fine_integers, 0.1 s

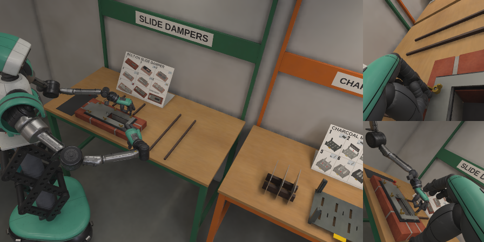R 475 -301 238, -1 65 -76, 0 76 65, 96, tips 15 -8 124, 21 102 125, 4 103 125, -13 103 121, -27 98 105. L 626 66 72, 25 -23 -94, -85 41 -32, 0, tips 21 -44 80, 18 -42 122, 6 -44 75, -10 -40 66, -22 -39 59. Base. Camera 120 -1430 1397, 39 64 -66, 88 -46 8
47453,-30126,23848,61,-29377,-10818,9569,1521,-809,12415,2081,10234,12529,444,10286,12519,-1252,10295,12120,-2722,9832,10539,62597,6577,7165,-15784,25581,-5019,0,2102,-4380,8031,1826,-4203,12215,597,-4373,7461,-953,-3989,6606,-2237,-3905,5947,0,0,0

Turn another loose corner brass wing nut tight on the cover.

47481,-30108,23839,60,-29375,-10812,9600,1524,-818,12413,2077,10231,12530,444,10353,12520,-1247,10368,12202,-2797,10151,10327,62622,6590,7140,-15681,25662,-5025,0,2101,-4390,8014,1726,-4803,12415,596,-4373,7453,-951,-3990,6597,-2236,-3906,5939,-1,11,4
